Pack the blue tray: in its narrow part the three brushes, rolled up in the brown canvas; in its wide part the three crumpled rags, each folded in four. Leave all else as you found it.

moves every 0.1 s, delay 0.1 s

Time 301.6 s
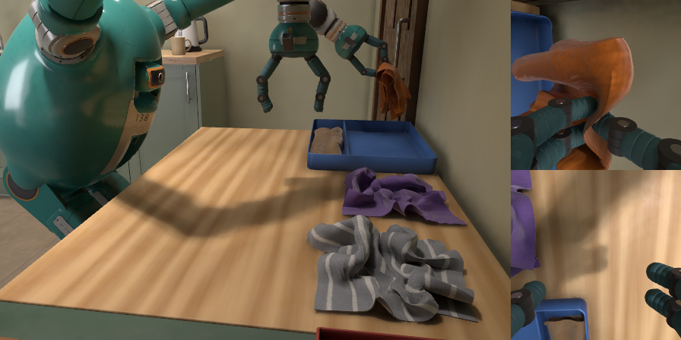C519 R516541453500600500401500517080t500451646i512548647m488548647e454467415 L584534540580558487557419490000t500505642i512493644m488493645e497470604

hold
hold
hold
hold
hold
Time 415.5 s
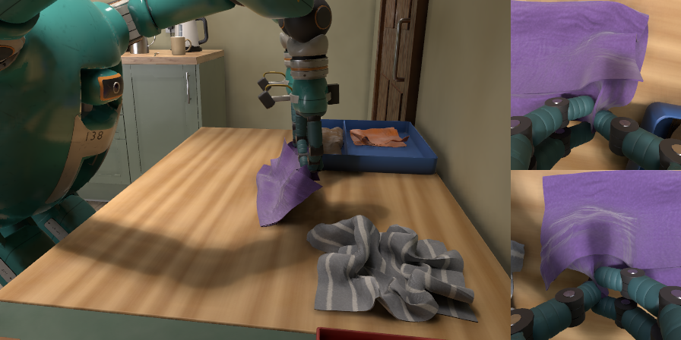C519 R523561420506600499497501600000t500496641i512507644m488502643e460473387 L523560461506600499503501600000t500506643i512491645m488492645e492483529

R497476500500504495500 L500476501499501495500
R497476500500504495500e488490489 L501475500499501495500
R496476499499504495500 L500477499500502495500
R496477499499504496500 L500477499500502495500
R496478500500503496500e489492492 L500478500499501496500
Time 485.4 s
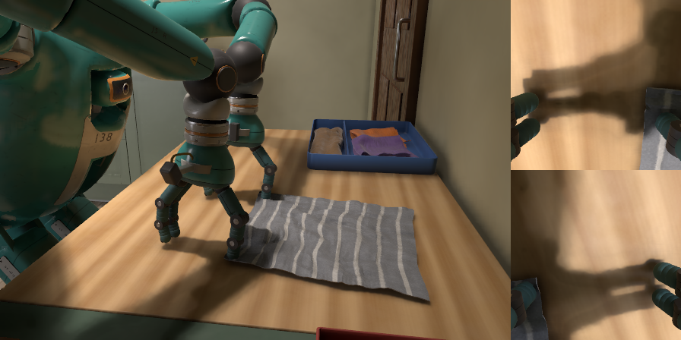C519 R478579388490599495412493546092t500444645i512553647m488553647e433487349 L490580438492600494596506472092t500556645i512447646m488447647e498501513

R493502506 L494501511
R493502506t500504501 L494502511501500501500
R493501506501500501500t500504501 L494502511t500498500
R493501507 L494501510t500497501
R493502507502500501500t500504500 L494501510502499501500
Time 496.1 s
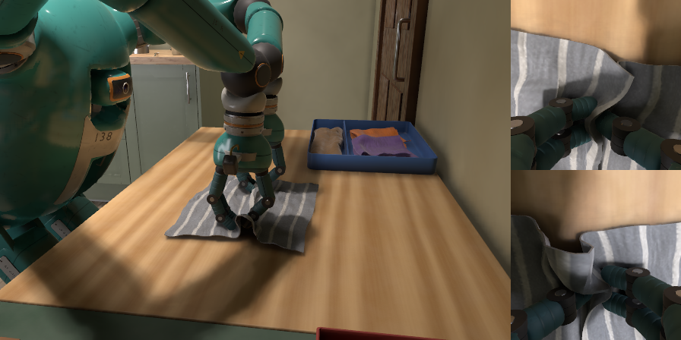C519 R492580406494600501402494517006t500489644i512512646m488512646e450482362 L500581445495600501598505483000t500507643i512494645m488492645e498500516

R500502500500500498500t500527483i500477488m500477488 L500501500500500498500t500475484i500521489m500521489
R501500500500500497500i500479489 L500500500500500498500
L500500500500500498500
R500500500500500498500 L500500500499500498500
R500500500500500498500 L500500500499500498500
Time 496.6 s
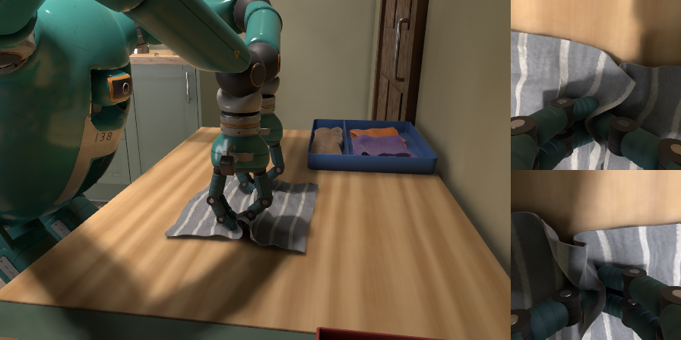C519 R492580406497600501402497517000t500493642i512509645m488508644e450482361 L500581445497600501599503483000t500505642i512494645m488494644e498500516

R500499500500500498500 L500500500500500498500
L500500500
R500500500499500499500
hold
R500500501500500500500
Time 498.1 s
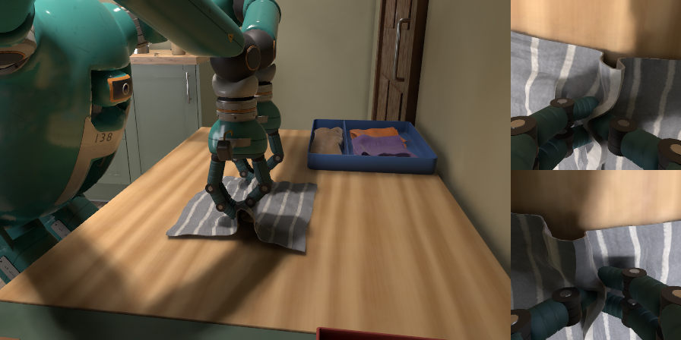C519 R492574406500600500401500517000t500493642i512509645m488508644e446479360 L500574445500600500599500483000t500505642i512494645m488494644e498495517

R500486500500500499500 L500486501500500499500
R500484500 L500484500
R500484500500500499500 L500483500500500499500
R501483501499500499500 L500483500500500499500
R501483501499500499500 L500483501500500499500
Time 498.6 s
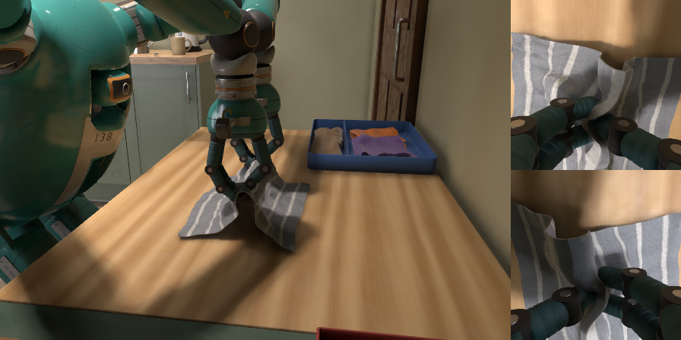C519 R492566406502600500401502517000t500493642i512509645m488508644e443476359 L500566445501600500599499483000t500505642i512494645m488494644e498490518

R501483501500500498500 L501484501500500498500
R500484500500500498500e492490499 L501483501
R501484500e494491500 L501484500499500498500
R502485501499500498500m500480490 L501485501499500498500
R503486501499500498500 L502486501500500498500
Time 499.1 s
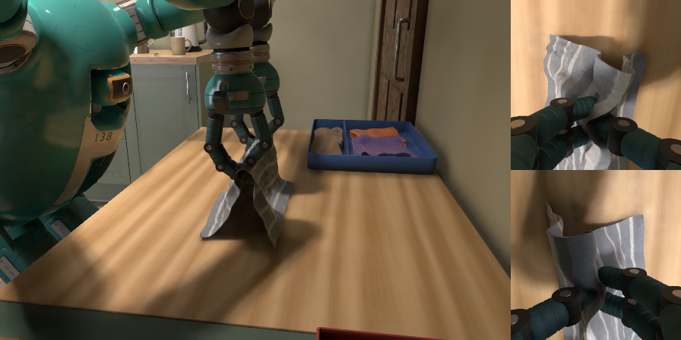C519 R493557406505600500402505517000t500493642i512509645m488508644e440472359 L500557446505600499598495483000t500505642i512494645m488494644e497485520

R504486501500500497500 L503485501500500497500
R506486501500500497500 L506486501500500497500e497489502
R508486502499500496500 L509486502499500496500e497488504
R511488502499500496500 L511488502499500496500
R513490502499500496500 L511491502499500496500
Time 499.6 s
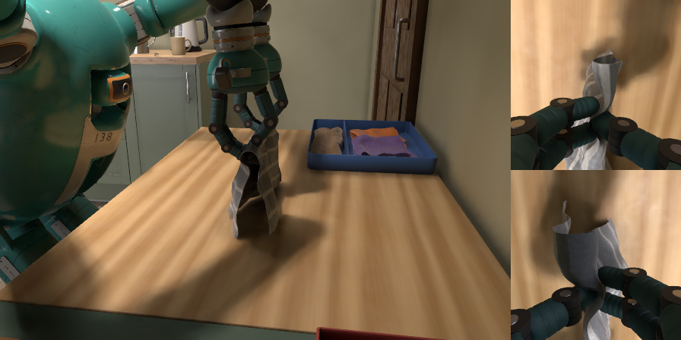C519 R496550407510599498402510517000t500493642i512509645m488508644e438470359 L503550446510599498598490483000t500505642i512494645m488494644e495480521

R513494502499500496500 L513494502499500496500
R513496503499500496500 L514497502499500496500
R515498503500500496500 L514498503500500496500
R516499502500500496500 L515499503500500496500
R517499502499500496500e507497507 L517499502499500496500
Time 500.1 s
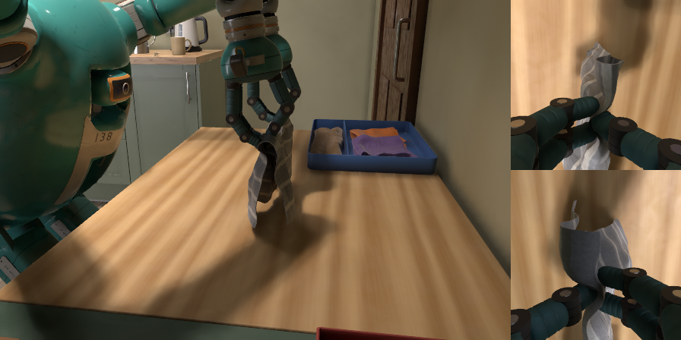C519 R503546408517598497403518517000t500493642i512509645m488508644e441469361 L510547448517598497597482483000t500505642i512494645m488494644e495478523

R519499502499500496500e509496509 L519499502499500496500
R520499503499500496500 L520499503500500497500
R521499502500500497500 L521499502500500497500
R522500502500500497500 L523500502499500497500
R523500503499500496500 L524499502499500496500e500500501
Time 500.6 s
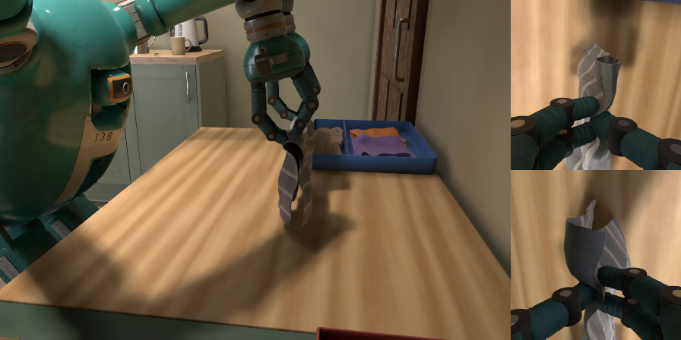C519 R514546409524597496404524517000t500493642i512509645m488508644e446468365 L520546449524597496596476483000t500505642i512494645m488494644e496479524

R525499503499500496500 L525499502499500496500
R526499503500500497500 L526499502499500497500
R521500502500500498500 L520500502500500498500
L510500501
R502499500 L502500500500500499500
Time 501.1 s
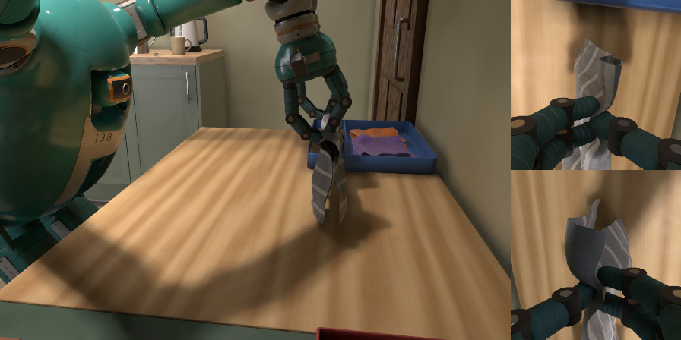C519 R526546410529596495406529517000t500493642i512509645m488507644e452471370 L533546450529596495594471484000t500505642i512494645m488494644e496481525

R499499500500500499500
Re499496501
hold
R500500500
hold
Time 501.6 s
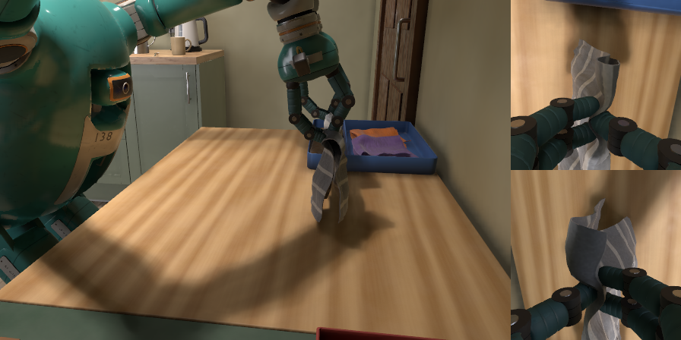C519 R527545410530595495406530516000t500493642i512509645m488507644e452470370 L534546450530595495594470484000t500505642i512494645m488494644e496480524

hold
hold
hold
hold
hold
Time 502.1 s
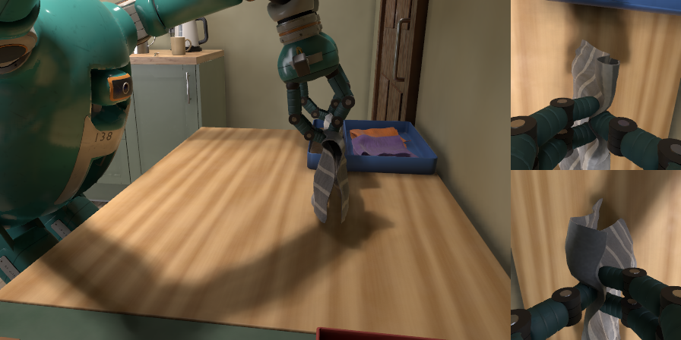C519 R527546410530595495406530517000t500493642i512509645m488507644e452470370 L534546450530595495594470484000t500505642i512494645m488494644e496481524

hold
hold
hold
hold
hold
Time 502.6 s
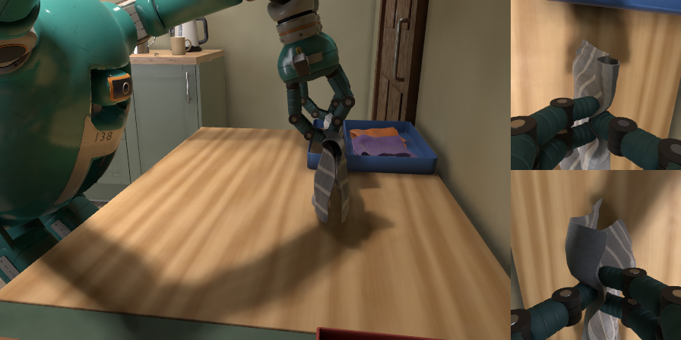C519 R527546410530595495406530517000t500493642i512509645m488507644e452470370 L534546450530595495594470484000t500505642i512494645m488494644e496481524

hold
hold
hold
hold
hold
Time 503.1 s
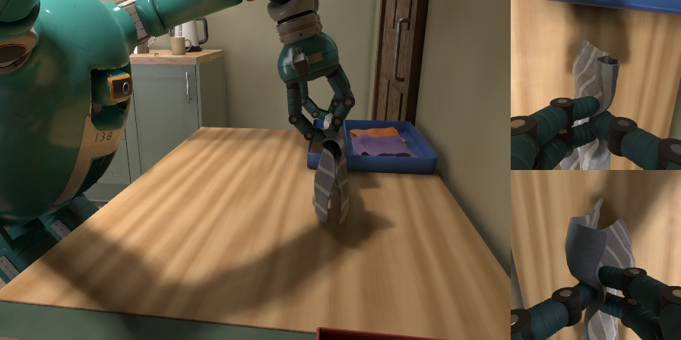C519 R527546410530595495406530517000t500493642i512509645m488507644e452470370 L534546450530595495594470484000t500505642i512494645m488494644e496481524

hold
hold
hold
hold
hold
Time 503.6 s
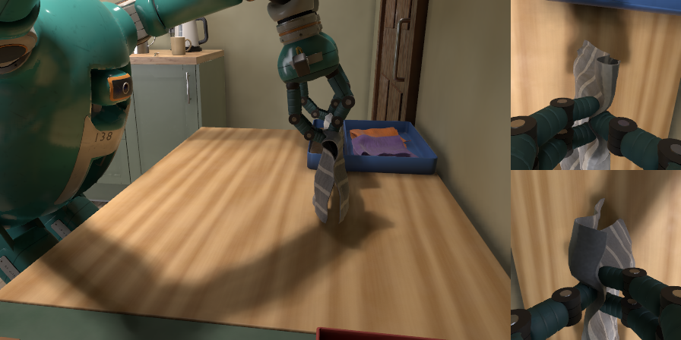C519 R527546410530595495406530517000t500493642i512509645m488507644e452470370 L534546450530595495594470484000t500505642i512494645m488494644e496481524

R499504500 L499503500
R498507499 L498507500
R497509499 L497509501
R497508500500500499500 L497508501500500499500
R496509500 L496508501
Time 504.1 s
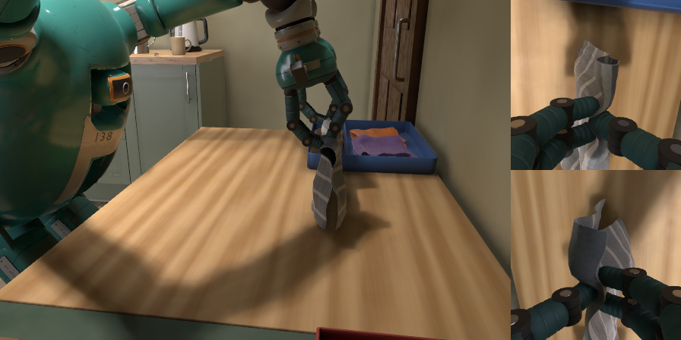C519 R526548410530595495406530517000t500493642i512509645m488507644e453471370 L533549450530595495594470484000t500505642i512494645m488494644e497482525

R495509500500500499500 L495508501500500499500
R494508501500500498500 L494508501500500498500
R492508502 L493508501
R490508501499500498500 L490508502499500499500
R489508501499500498500 L489508503499500498500
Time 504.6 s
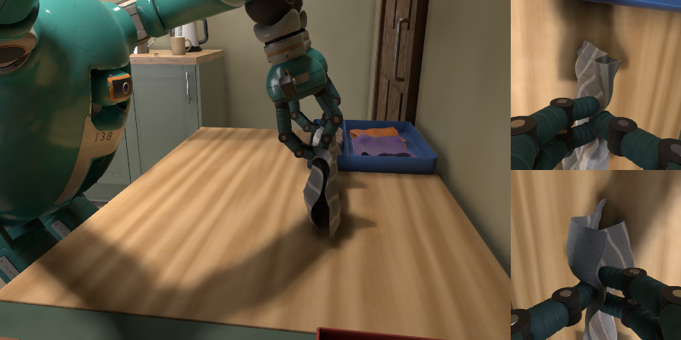C519 R523553411532595495407533517000t500493642i512509645m488507644e452472368 L530553451532595495593467484000t500505642i512494645m488494644e497483526

R487508502500500498500 L488508503500500498500
R486508503500500498500 L487508502500500498500e499497501
R486508502500500498500e496498498 L486509502500500498500e499496501
R487508502499500498500 L487509502500500498500
R488508503 L487508502499500498500
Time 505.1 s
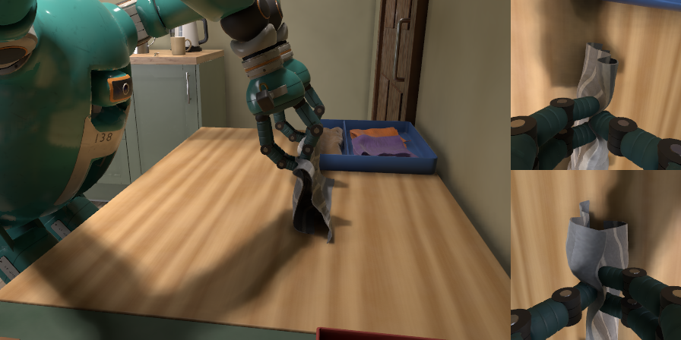C519 R516557412536593494408537516000t500493642i512509645m488507644e449472366 L523557452536593494592463484000t500505642i512494645m488494644e497482527

R487512502500500499500 L487511503499500498500
R487511502500500498500 L488510502500500498500
R487510502500500498500 L488510502500500498500
R487510502500500498500 L487510502500500498500
R487510502500500498500 L487511502500500498500
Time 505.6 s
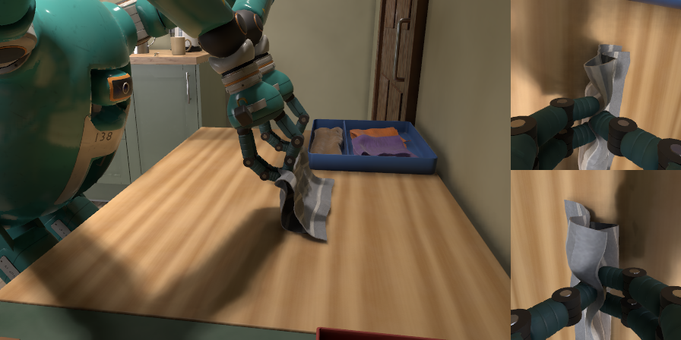C519 R509563413539592493410540516000t500493642i512509645m488507644e448473364 L516563453540592493590460484000t500505642i512494645m488494645e497483527

R487511502499500498500 L487511502m500520489
R487511502499500498500 L487510503500500498500
R487511503 L487510503
R487510502500500499500 L487511502499500499500
R487510502500500498500 L488511502499500499500
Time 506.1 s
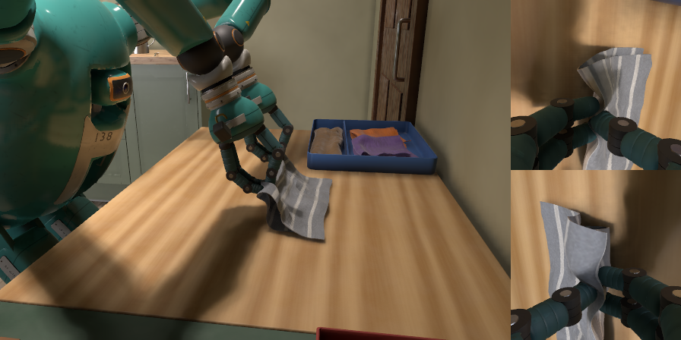C519 R502568414542590492411543516000t500493642i512509645m488507644e448476363 L509568454543590493589457485000t500505642i512494645m488494645e498485526

R487511502 L487510502500500498500
R488510502500500499500 L488509502
R489508502 L489509502500500499500
R490507502 L490507502e500501496
R490506502e502502501 L491506502e499500496
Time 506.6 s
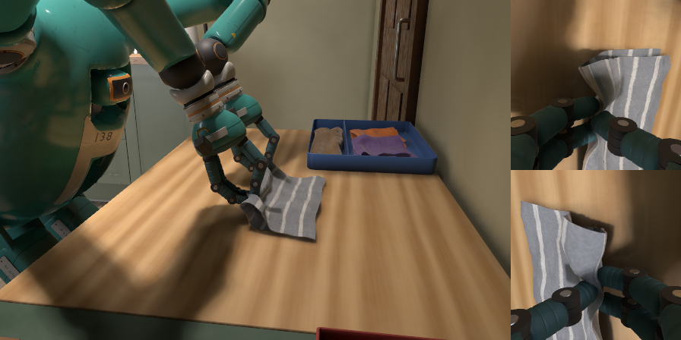C519 R496573415545589492412545516000t500493642i512509645m488507644e449480362 L503573455545589492588455485000t500505642i512494645m488494645e498488524

R491506501500500499500e502501501 L492505501
R492505501 L492505502500500499500
R493505501 L492505502
R494504501 L493504501
R494503501 L494503501
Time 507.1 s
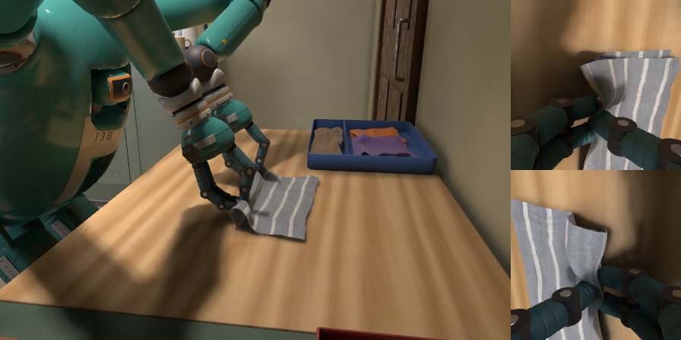C519 R492576416545589492413546516000t500493642i512509645m488507644e450481362 L498576456546589492587454485000t500505642i512494645m488494645e498489521

R494502501 L495502501
hold
hold
hold
R498500500500500502500t500523486i500481490m500482491 L498500500500500502500t500478486i500520489m500519490
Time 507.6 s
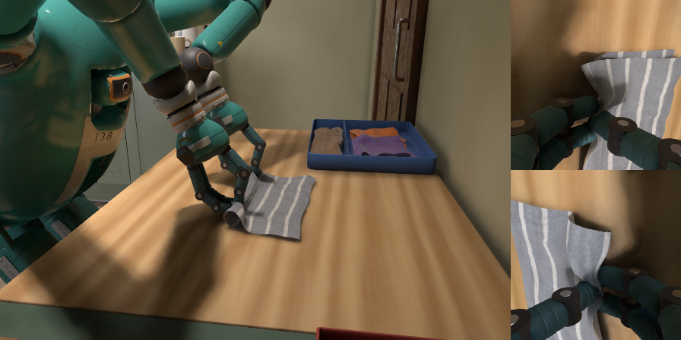C519 R490577416545589492413546516000t500493642i512509645m488507644e450482362 L497577456546589492587454485000t500505642i512494645m488494645e498489521

R496500501500500504500t500520489i500483492m500484493 L496500501501500505500t500488493i500511494m500510495
R496500501501500505500t500514493i500488495m500489495 L496500501501500506500t500502501i500498500m500498500
R496500500501500506500t500500499i500499500m500501500 L496500501501500506500t500510503i500491502m500491502
R496500500501500506500t500490503i500507502m500509502 L496500501501500505500t500515504i500488502m500488502
R496499501501500506500t500489503i500508501m500510502 L496500501501500505500t500511503i500491502m500492502
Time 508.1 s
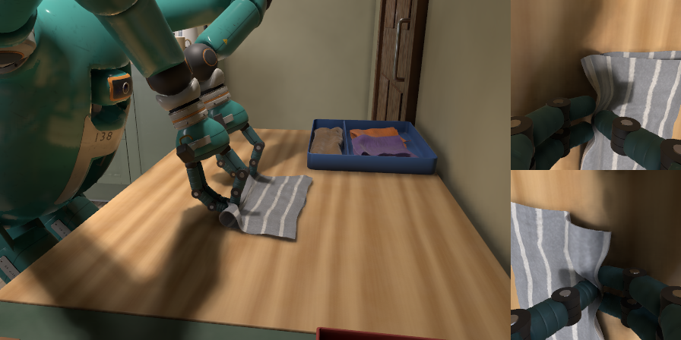C519 R488577417538592493409538516000t500492643i512509645m488508645e449480362 L495577457538592494591462484004t500510644i512490646m488489646e498489522

R496499501501500505500t500486503i500512501m500512502 L495500500501500506500t500508501i500492501m500492501
R496500501501500505500t500494501i500505501m500505501 L495500500501500506500t500503500i500496500m500496500
R495500501501500506500t500493500i500507500m500507500 L495500501501500506500t500505500i500494500m500494500
R495500500501500506500t500497500i500504500m500504500 L495500501501500506500t500503500i500497500m500497500
R495500500501500507500t500495500i500506500m500506500 L496501501501500506500t500505500i500495500m500495500
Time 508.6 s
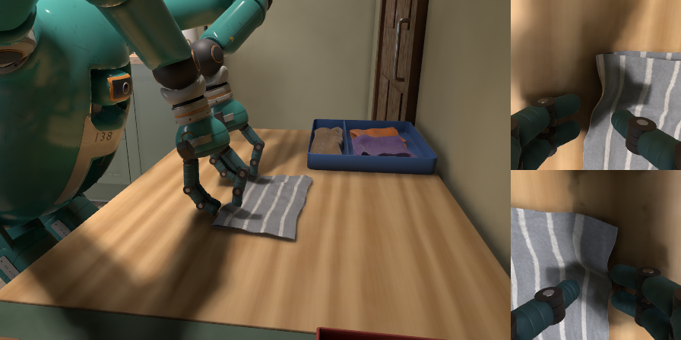C519 R485577417528596495406528517026t500477646i512521647m488521647e449479362 L492577457528596495595472484026t500522646i512479647m488479647e498490524

R495501501501500508500 L496501501501500507500i500497500m500497500
R496501501501500508500t500496500i500504500m500504500 L495501501501500508500t500505500i500496500m500495500
R496501501501500508500t500496500i500503500m500503500 L495501501502500509500t500503500m500497500
R495501501501500508500t500496500i500504500m500504500 L495502501502500509500t500504500i500496500m500496500
R495502501502500508500t500497500m500504500 L495502501501500508500
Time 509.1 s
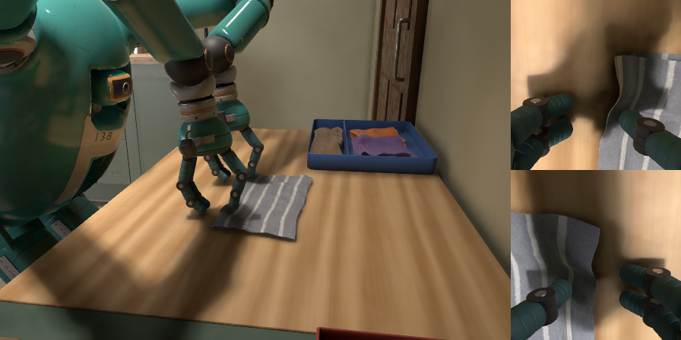C519 R482577418514599497403514517038t500472646i512527647m488527647e449477363 L489577458514599498598486483037t500528646i512474647m488474647e499491526

R496502500502500508500t500497500i500503500 L495502501501500508500t500504500i500496500m500496500e501503503
R495502501501500508500t500497500i500503500m500503500e503499503 L496502500501500508500e500502502
R495502501501500507500e504497505 L496502500501500507500t500503500i500497500m500497500
R496502501501500506500t500498500i500503500m500503500e503499503 L495501501501500506500t500503500i500497500m500497500
R496503501501500506500t500498500m500502500 L495502501501500506500
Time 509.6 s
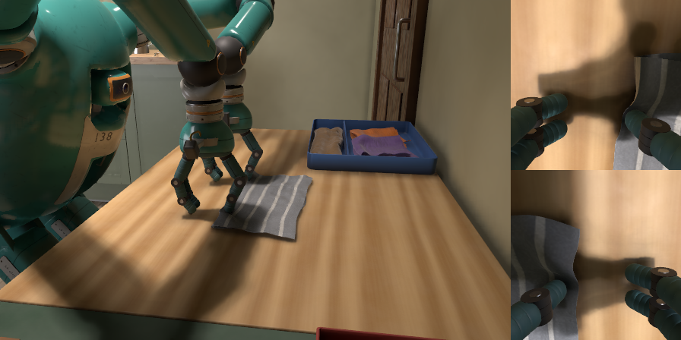C519 R479578418500600500402500517047t500467646i512531647m488531647e450477364 L486578458500600500599500483046t500533646i512469647m488469647e500493527

R497501501501500505500 L497501501501500505500
R499499500 L499499501
R499496500500500501500 L500496500
R500492500 L500492500
R500489500 L500489500
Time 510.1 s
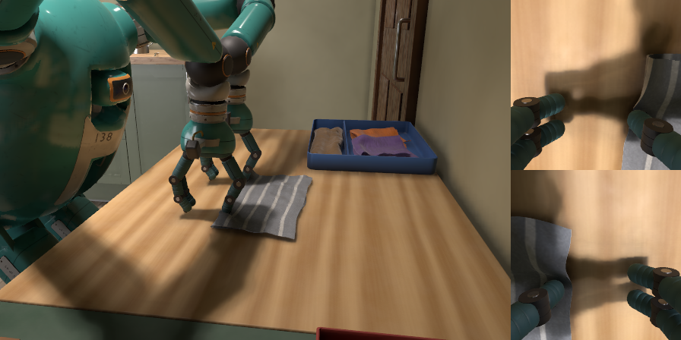C519 R478578418494600501402494517050t500466646i512533647m488533647e451478364 L485578459495600501598506483050t500534646i512468647m488467647e500495528

R500486500 L500485500
R500484500 L500484500
R500489500 L500489500
hold
hold
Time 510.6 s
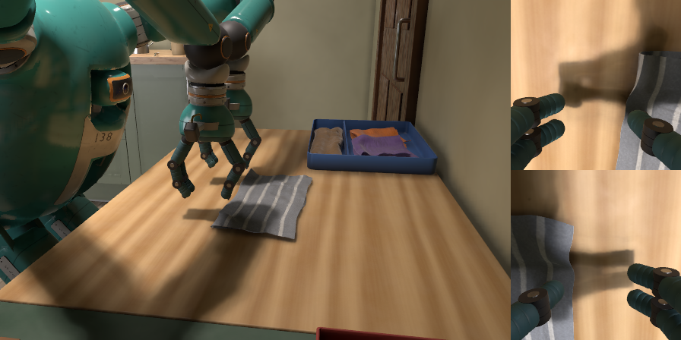C519 R478571418494600501402494517050t500466646i512533647m488533647e448475363 L485571459495600501598505483050t500534646i512468647m488467647e499491529

hold
R499494495500506499500m500501500 L502495498500494500500
R499488491499512498500t500499500i500501500 L504490496500488499500
R499485489499515498500 L504487495500485498500
R498486489499515499500t500498500i500502500m500502500e485492493 L504488495501485498500e497488495
R499486489500515498500e484493493 L505489495501485498500e497488495
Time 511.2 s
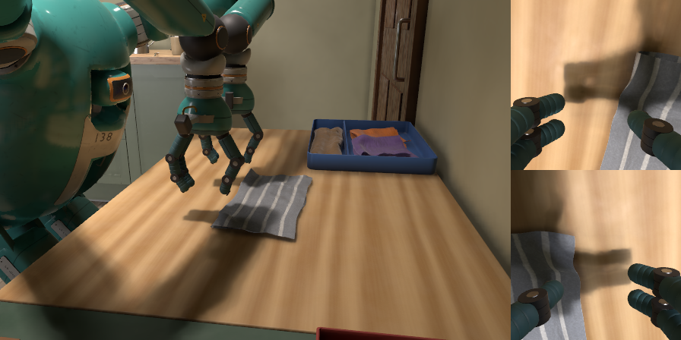C519 R478567415497600501405496531051t500465646i512533647m488533647e444474360 L486568457496600500600504497050t500534646i512468647m488467647e499489529

R500487489499515498500i500502500m500502500 L504490495500485498500e497490496
R500488489499515498500t500499500 L504491494500485498500
R500488490499515499500t500497500i500503500m500503500 L505492494500485498500
R500488491500515499500 L505492493500485498500
R500488491500515500500t500496500i500504500m500504500 L504493493500485499500
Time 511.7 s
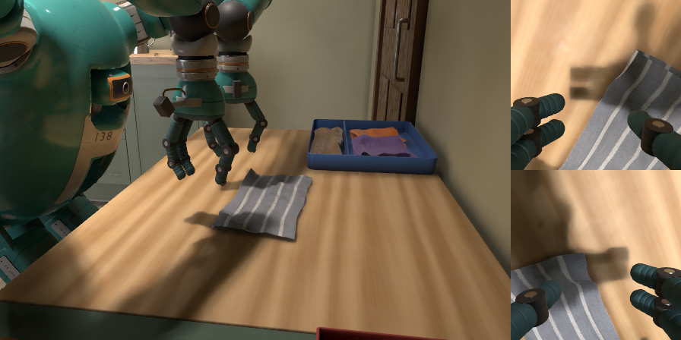C519 R477560410500600500417500556055t500463646i512536647m488536647e436471357 L489563454499600500597501525050t500534646i512468647m488467647e498484526

R501488491500515500500t500497500 L504493493500486500500
R502489491500515500500t500496500i500504500m500504500e491504494 L504494493500486500500
R502489491500515500500t500496500i500504500m500504500e491505494 L505494493500486500500
R501489491500515500500t500496500i500504500m500504500 L505494493500486500500t500499500
R502489491500515500500t500496500i500504500m500504500 L505493492499486500500e497494493
